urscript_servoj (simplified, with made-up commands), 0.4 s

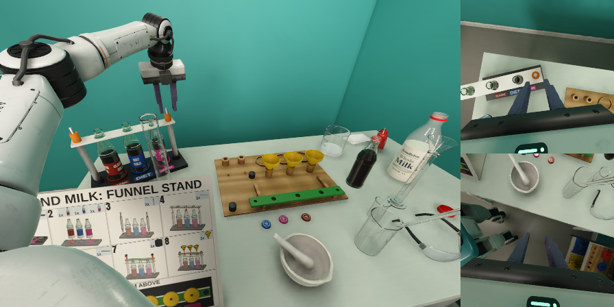R joints 126 58 -113 127 107 -74 11, 377 -190 197, 12 17 -98, 81 -59 0, 42. L joints 118 54 -116 45 -91 89 -130, 548 632 263, 14 28 -95, 89 -45 -1, 37. Torso joints 392. Base. Head 36 35. Camera 141 52 528, 66 48 -57, 59 -81 0
right: servoj([2.1971, 1.0149, -1.9708, 2.2153, 1.8753, -1.2977, 0.1834])
right: rq_move(171)
left: servoj([2.0649, 0.9384, -2.0213, 0.7794, -1.5911, 1.5465, -2.2662])
left: rq_move(182)
set_torso([0.392])
set_base([0.000, 0.000, 0.0000])
set_head([0.6288, 0.6114])

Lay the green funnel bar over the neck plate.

left: servoj([2.0252, 0.9370, -1.9435, 0.9240, -1.4224, 1.7095, -2.0166])
left: rq_move(150)
